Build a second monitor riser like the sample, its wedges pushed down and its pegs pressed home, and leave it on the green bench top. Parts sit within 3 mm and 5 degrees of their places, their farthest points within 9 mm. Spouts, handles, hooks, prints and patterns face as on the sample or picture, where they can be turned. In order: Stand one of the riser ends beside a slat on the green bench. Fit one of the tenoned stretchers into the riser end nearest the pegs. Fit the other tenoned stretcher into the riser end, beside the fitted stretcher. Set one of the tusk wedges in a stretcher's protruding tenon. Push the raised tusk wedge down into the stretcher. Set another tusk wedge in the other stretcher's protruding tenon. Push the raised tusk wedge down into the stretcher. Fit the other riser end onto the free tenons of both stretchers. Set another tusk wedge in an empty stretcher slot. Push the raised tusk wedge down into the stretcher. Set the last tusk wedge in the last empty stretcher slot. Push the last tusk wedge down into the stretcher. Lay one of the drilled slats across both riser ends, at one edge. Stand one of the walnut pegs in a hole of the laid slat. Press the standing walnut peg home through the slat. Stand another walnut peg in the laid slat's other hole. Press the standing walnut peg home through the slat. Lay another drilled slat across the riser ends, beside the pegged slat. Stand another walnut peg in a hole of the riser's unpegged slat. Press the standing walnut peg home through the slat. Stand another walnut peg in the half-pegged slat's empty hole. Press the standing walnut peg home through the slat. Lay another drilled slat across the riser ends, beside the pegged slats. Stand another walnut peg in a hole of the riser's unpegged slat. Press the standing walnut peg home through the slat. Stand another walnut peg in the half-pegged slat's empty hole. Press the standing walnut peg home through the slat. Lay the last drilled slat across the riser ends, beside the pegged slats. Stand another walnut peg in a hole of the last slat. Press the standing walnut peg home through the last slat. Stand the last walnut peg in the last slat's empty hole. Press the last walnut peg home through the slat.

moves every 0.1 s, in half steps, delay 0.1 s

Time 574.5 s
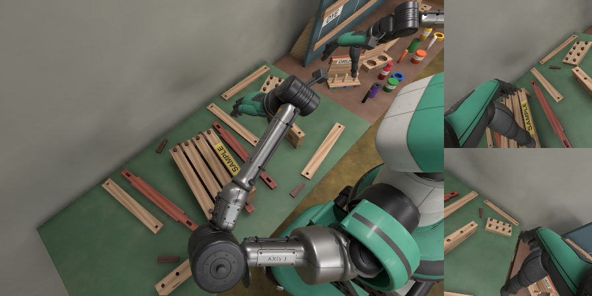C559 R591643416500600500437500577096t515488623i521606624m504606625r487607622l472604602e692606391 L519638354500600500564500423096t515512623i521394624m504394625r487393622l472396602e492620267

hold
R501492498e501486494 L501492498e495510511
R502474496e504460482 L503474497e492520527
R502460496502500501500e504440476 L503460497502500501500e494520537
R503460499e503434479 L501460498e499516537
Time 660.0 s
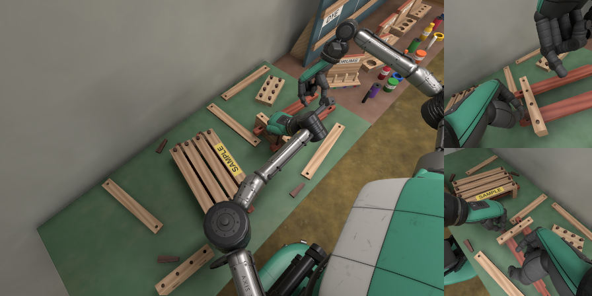C559 R568655387522583449414541530019t515523624i515570626m506543574r490540566l479539559e639627352 L545677373515598516569502427000t514460624i518450625m506456570r490460562l479460555e498634282

L500508500i500502499r500499498
L500512500m500500499l500499500
L498514499m500500501r500499501l500500501
L499518497t501491497i501509497
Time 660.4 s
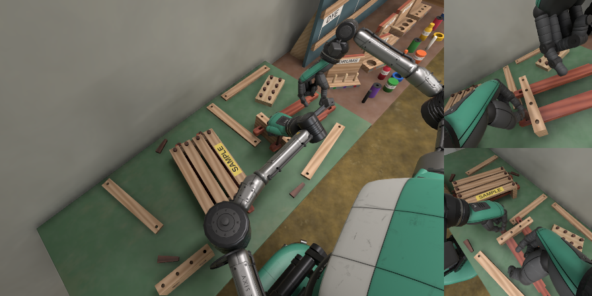C559 R568655387522583449414541530019t515523624i515570626m506543574r490540566l479539559e639627352 L545678373515598517569502427000t514461624i518449625m506456567r490459559l478460554e498635282

L499524497t503475489i504523488
Lt506462478i507534477m500500499r500500499l501500499
L499520502t507461477i508534476m500500497r500499497l501499498
hold
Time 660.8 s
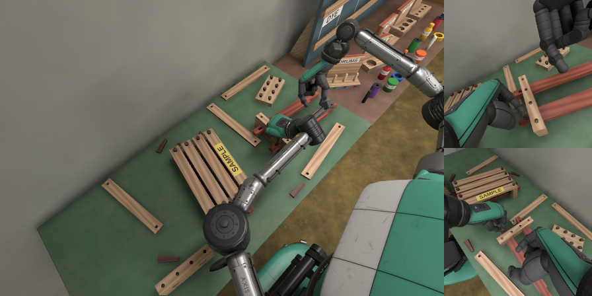C559 R568655386522583449414541530019t515523624i515570626m506543574r490540566l479539559e639627352 L544679372515597517569502427000t512460623i518453624m506456568r490458560l478460554e497636282

Lt509462478m500500497l500499498
Li508533477m500499498r500499498
L498518504l500499499
L497518507m500499499
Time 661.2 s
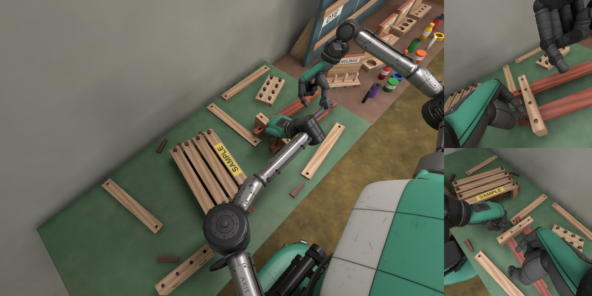C559 R568655386522583449414541530019t515523624i515570626m506543574r490540566l479539559e639627352 L544680372515597517569502427000t511459623i518454624m506456564r490457557l478459552e497636282

L494518508l500500499
L494520508
L497524507
L500526504t510463479i508534476e500504500
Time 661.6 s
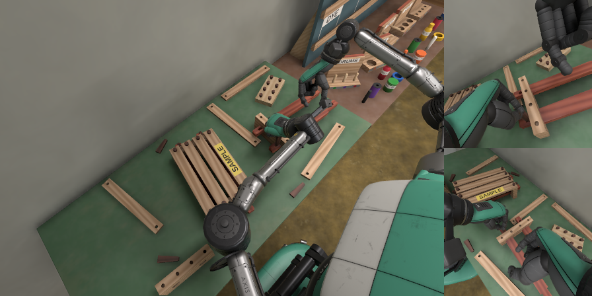C559 R568655386522583449414541530019t515523624i515570626m506543574r490540566l479539559e639627353 L543680373515597517569502427000t510458622i517453624m506455563r490457556l478458551e497636282

L501530503e500504500
L500532504
L500532504
L503532503
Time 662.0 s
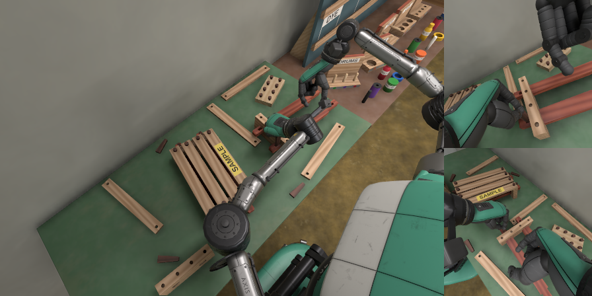C559 R568655386522584449414540530019t515523624i515570626m506543574r490540566l479539559e639627353 L543680374515597517569503427000t510457622i517452624m506455563r490457556l478458551e497635282

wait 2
L502534501
L502538501
L502540501
L502540501
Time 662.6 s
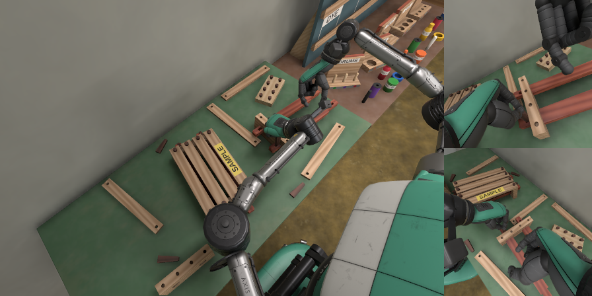C559 R568655386522583449414541530019t515523624i515570626m506543574r490540566l479539559e639627353 L543680374515597518569503428000t510457622i517452625m506455563r490457556l478458551e497635282

L502542501
L502542501
hold
hold
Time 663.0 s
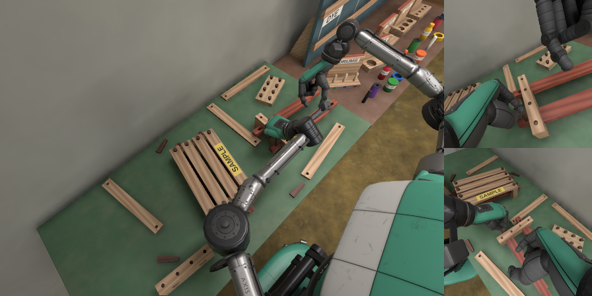C559 R568655386522583449414541530019t515523624i515570626m506543574r490540566l479539559e639627353 L543682373515597518569503428000t510457622i517452624m506455563r490457556l478458551e497636282

hold
L499542502
L499548502
L499550502
L500552500
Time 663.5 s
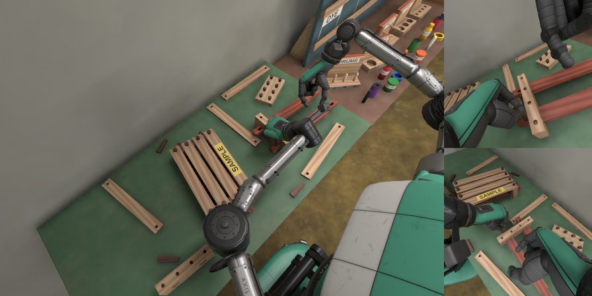C559 R568655386522584449414540530019t515523624i515570626m506543574r490540566l479539559e639627353 L543683373515597518569503428000t510457622i517452624m506455563r490457556l478458551e497637282

L500552500
L500552500
L500550500
L500548500
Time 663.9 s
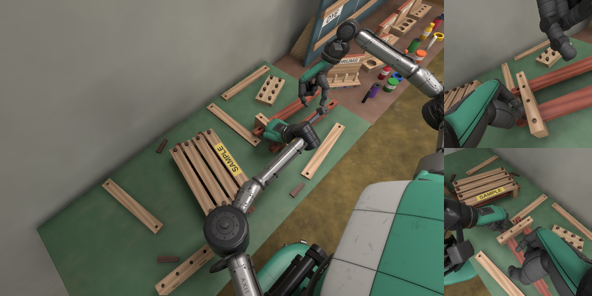C559 R568655386522584449414540530019t515523624i515570626m506543574r490540566l479539559e639627353 L543686373515597518569503428000t510457622i518452624m506455563r490457556l478458551e497639281

L500546500
L500544500
L500542500
hold
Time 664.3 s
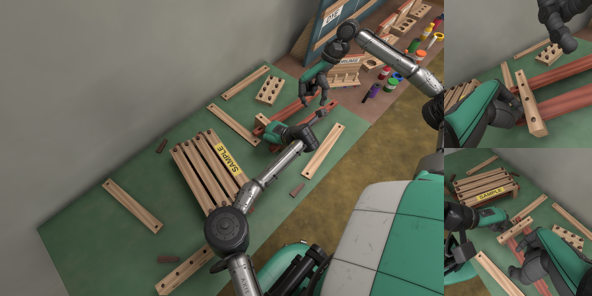C559 R568655386522584449414540530019t515523624i515570626m506543574r490540566l479539559e639627353 L543688373515597518569503428000t510457622i518452624m506455563r490457556l478458551e497640281

hold
L500542500
L498544499
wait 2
L496546498
hold
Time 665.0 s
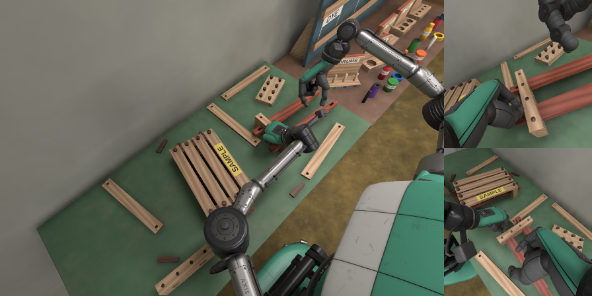C559 R568655386522584449414540530019t515523624i515570626m506543574r490540566l479539559e639627353 L543689373515597518569503428000t510457622i518452624m506455563r490457556l478458551e497640281

L496546498
hold
hold
L498526499496502500500
L497506497497502501500
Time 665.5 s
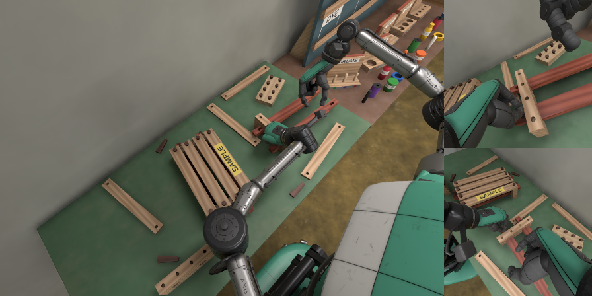C559 R568655386522584449414540530019t515523624i515570626m506543574r490540566l479539559e639627353 L543689373515597518569503427000t511457622i518452624m506455563r490457556l478458551e496640281

L499484497
L499464497502500501500
L500450496
L499452497t510472486i506527483m500500499r499500499
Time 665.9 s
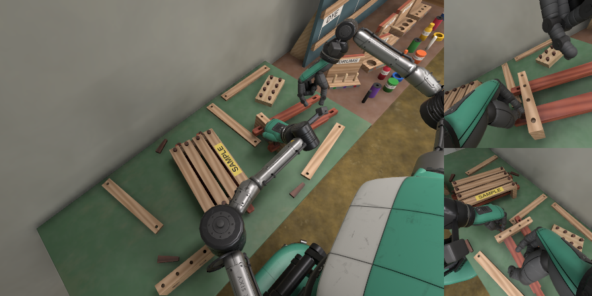C559 R567655387522583449414541530019t515523624i515570626m506543574r490540566l479539559e639628353 L542684373515597519568503427000t509446618i520466618m506455563r490457556l478458551e495639281

L500474500t509486493i502510494
Lt510483491i503512491
Lt510479487i504517486m500501500
L498500499t510480489i504517487
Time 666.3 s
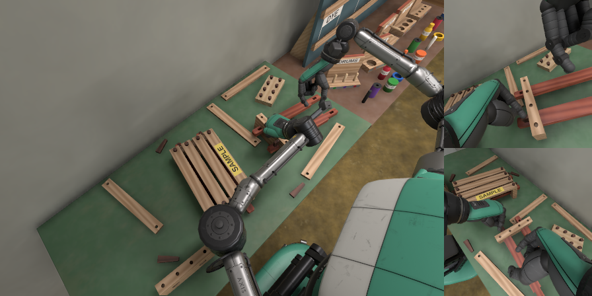C559 R568655387522583449414541530019t515523624i515570626m506543574r490540566l479539559e639627352 L542679372515597519568504427000t509444617i520467617m506454563r489457556l478458551e495636281

Lt510479488i504516487
Lt509483490i503513491m500500499r500499499l500499499 B498495500
Lt508489494i502506496m500499498r500499498l500499498 B495487500
Lt507498499i501499501r500499498 B491479500
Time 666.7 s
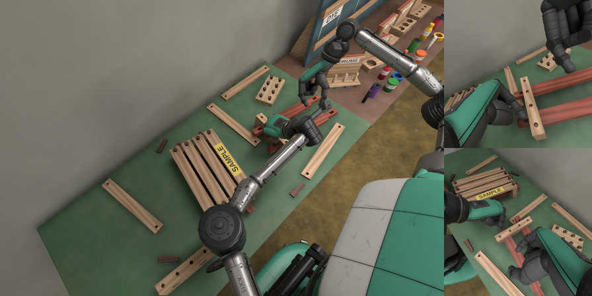C559 R568655387522583449414541530019t515523624i515570626m506543574r490540566l479539559e640627353 L543679373515597519568503427000t509442616i520468617m506453563r489457555l478458550e495636281

Lt505506503i500493504m500499498r500499498l500499498 B488471500
Lt505513505i499486507m500500498l500499499 B486465500
Lt505513505i500486506m500502501r500500501l501501502 B485462500
Lt504511505m500503503r500501504l501502504 B484461500
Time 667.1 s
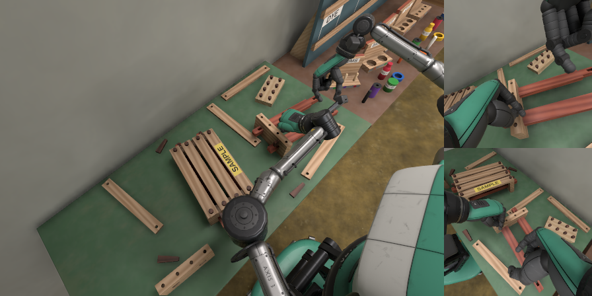C559 R582655393522583449414541530019t515523624i515570626m506543574r490540566l479539559e652627357 L557679378515597519568504427000t509448618i519460621m506453561r490456553l477457548e507636286

Lm500503505r500502505l502502505 B484461500
Lm500502505r500502504 B485463501
Li501492503r500501503l501501503 B487468500
Lt504505502m500500502 B490474500
